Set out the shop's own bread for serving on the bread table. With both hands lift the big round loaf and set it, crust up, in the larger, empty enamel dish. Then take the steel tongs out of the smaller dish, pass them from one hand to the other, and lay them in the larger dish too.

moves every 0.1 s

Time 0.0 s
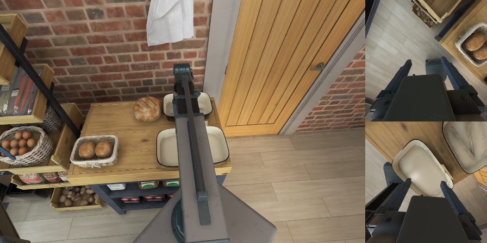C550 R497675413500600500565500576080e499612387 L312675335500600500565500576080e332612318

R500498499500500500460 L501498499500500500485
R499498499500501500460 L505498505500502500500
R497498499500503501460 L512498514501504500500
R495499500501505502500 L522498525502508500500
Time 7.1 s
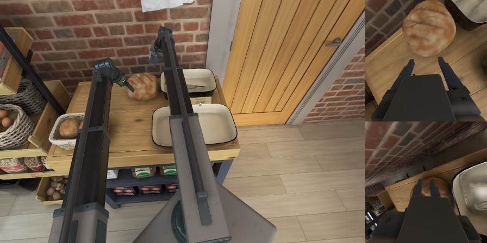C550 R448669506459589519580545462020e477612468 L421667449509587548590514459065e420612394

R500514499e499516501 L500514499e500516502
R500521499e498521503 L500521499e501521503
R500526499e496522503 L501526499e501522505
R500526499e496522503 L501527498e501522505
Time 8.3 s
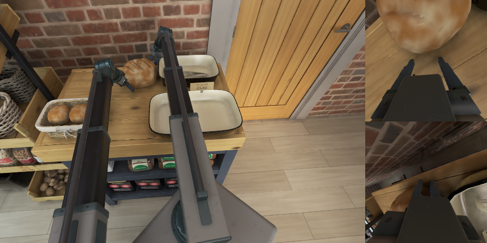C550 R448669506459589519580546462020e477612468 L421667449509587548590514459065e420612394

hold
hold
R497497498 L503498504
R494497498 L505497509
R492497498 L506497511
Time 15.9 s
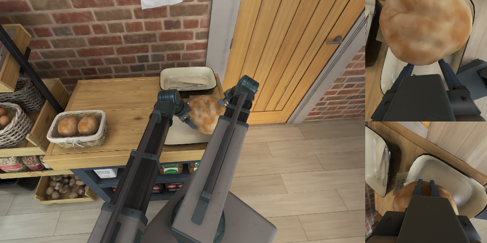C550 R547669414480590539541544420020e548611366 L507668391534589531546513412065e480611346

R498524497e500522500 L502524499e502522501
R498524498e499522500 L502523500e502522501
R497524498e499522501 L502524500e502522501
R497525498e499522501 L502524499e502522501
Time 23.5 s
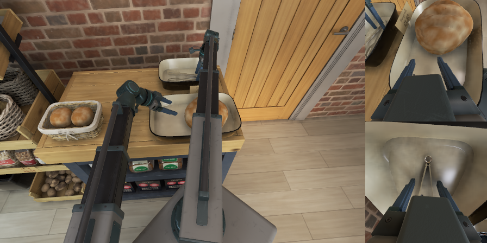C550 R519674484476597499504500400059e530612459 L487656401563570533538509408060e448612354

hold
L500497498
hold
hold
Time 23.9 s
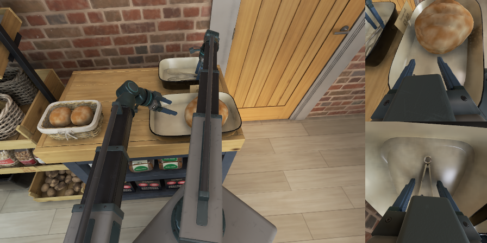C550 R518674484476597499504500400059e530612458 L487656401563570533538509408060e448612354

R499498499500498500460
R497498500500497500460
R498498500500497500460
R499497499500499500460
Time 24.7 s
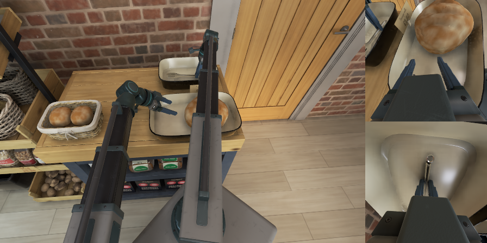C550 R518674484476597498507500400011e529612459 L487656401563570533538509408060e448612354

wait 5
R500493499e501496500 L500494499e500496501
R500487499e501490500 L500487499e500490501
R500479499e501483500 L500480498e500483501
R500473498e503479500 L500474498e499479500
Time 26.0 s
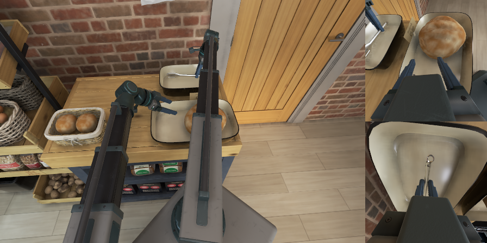C550 R518673484475597498507499400011e530612459 L487656401564569534539509408060e447612354

R500470498e502478500 L500473498e500478501
R500469498e502478500 L501473498e500478500
R500469499e502478500 L501473498e500478501
R500470499e501478501 L500473499e500478501
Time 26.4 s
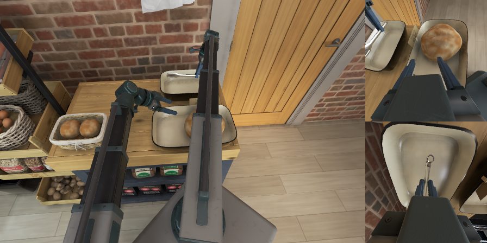C550 R518673484475597498507500400011e530612459 L487656401564569534539509408060e447612354

R500474499e499478500 L500477499e501478502
R500481498e498483500 L500484499e503483503
R500490498
hold
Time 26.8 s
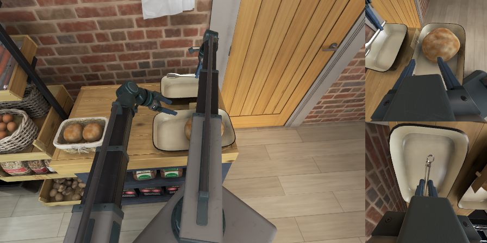C550 R518674484476597498507500400011e529612459 L487656401563570533538509408060e448612354

R500498499
L500498498
hold
R499496496 L500498499
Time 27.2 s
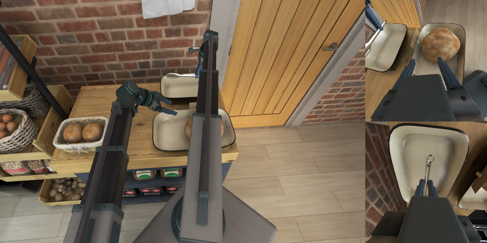C550 R518674484476597498507500400011e529612459 L487656401563570533538509408060e448612354

R496496486500497501500 L500498503
R492496474500494502500 L500499507499499500500
R489496460500492502500 L499500511498498500500
R486496450499491502500 L499501513497498500500
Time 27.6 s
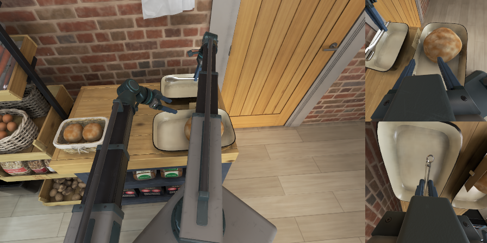C550 R515673474475597496515500401011e527612450 L487657404563571533540508409060e448612358

R485496446499490503500 L499501515497498500500
R485496447499489503500 L499501515497498501500
R486496447499489503500 L500501515497498501500
R487495447499490503500 L500501515497498501500
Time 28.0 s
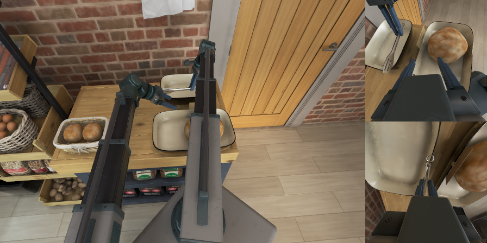C550 R508673451473596491530499405011e523612431 L486658411561572531542503409060e448612366

R487495446499490503500 L500503516496498502500
R488495449499490503500 L502506515496499504500
R491496462500493502500 L505513512494499509500
R494497475500495501500 L507519509492499514500
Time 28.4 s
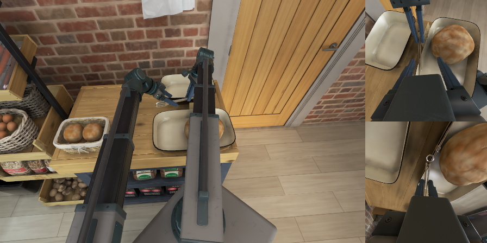C550 R504672431471595486543500410011e520612414 L487662418555579527544500410060e452612376

R497497488 L507520506491500516500
R499497496 L506517503493500516500
L503511502495499513500
L502505500497499508500
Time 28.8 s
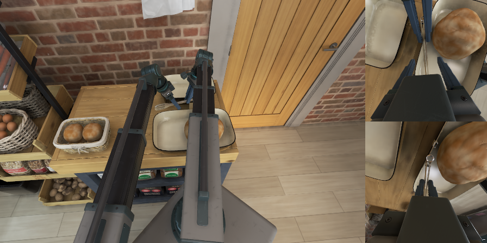C550 R503672428471595485545500411011e518612411 L489670421536591518545500411060e464612384

L501502499
hold
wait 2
L500498499500500500460
L500498499500500500460
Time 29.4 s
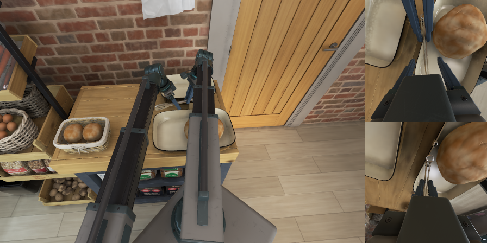C550 R503672428471595485545500411011e519612411 L490671421534593517545500411060e466612385

L500498499500500500460
hold
L500498498500500500460
L500498498500500500460
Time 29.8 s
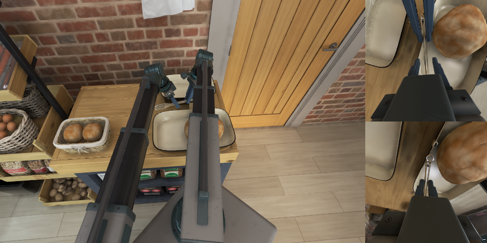C550 R503672428471595485545500411011e519612411 L490671421534593517545500411033e466612385

hold
hold
hold
hold
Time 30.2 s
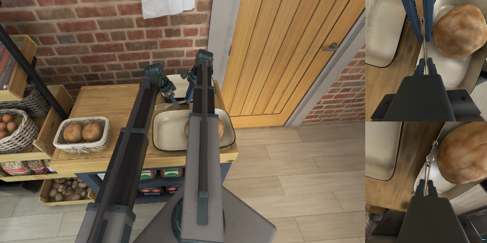C550 R503672428471595485545500411011e519612411 L490671421534593517545500411010e466612385

R500497498500500501500
hold
hold
R500498498500500500534
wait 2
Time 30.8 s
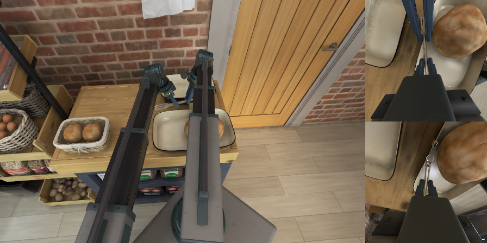C550 R503672428471594485545500411011e519612411 L490671421534593517545500411010e466612385

hold
hold
R500498499
hold
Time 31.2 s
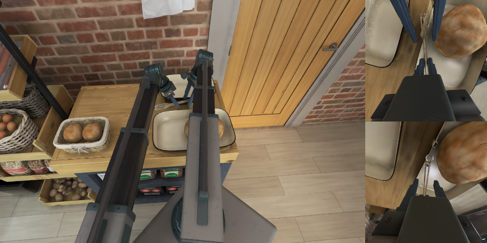C550 R503672428471594485545500411041e519612411 L490671421534593517545500411010e466612385

hold
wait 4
R500497499500500501500
R502495499498500504500
R503491500496500507500
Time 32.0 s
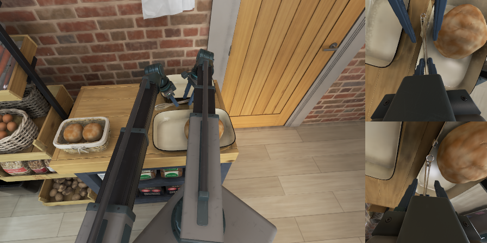C550 R503671428469594484545500411045e520612412 L490671421534593517545500411010e466612385

R505487503494500511500
R506483505493500514500 L500498497
R503480510494501516500 L500498494500497500500
R498478516496501517500 L500498491501494500500
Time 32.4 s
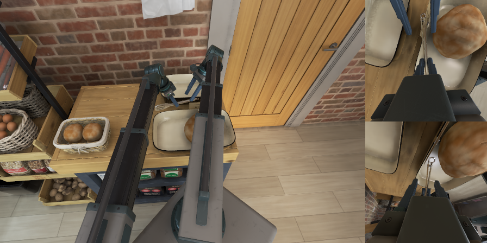C550 R505665431451584476544500410045e531612420 L490671420533593517547499412010e466612384

R488477525498500516500 L500498485501489500500
R480477533500501516500 L499498480501486500500
R474476537501502515500 L498497476501484500500
R473476537502502514500 L498496476501484500500
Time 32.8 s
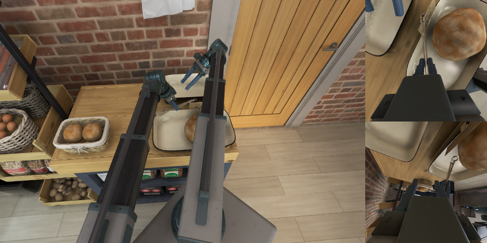C550 R497657445433570476542509410045e535612434 L489670413529592525563501422010e468612372

R473476537502502514500 L499496476502483499500
R474475536501502514500 L499496476502484498500
R474473536501501514500 L499495475502484497500
R476473533501501514500 L498494478502485498500
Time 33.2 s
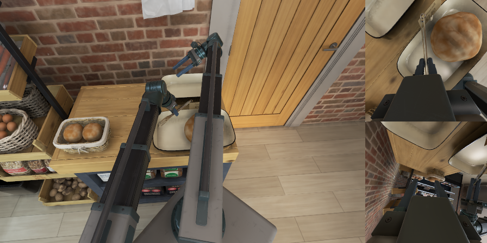C550 R486647461419555478537519409045e532612449 L489670403525591534580500440010e470612356

R482478525500501511500 L498495482502488498500
R489485515500501507500 L499497488502493499500
R495491506500501504500 L500498494501497499500
L500498497
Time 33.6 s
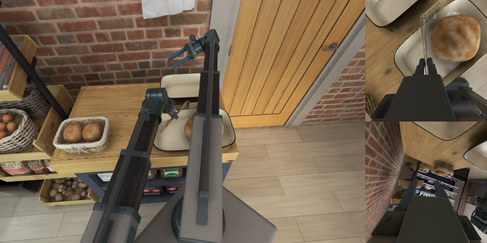C550 R480641469414546479534523409045e530612456 L488669398522590539587500450010e471612348

hold
hold
hold
hold
R500499499 L500500499
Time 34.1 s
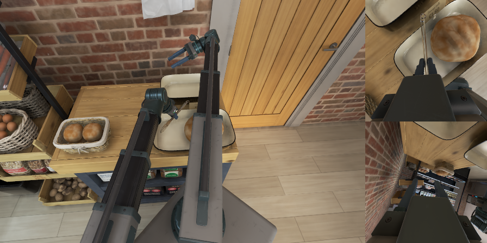C550 R480641469413545479534523409045e531612456 L488669398522590539587500450010e471612348

R500504499e501507501 L500505499e501507501
R500511499e500514501 L500512499e501514501
R500518498e500519500 L500519498e502519501
R500524498e499522500 L500524498e502522503
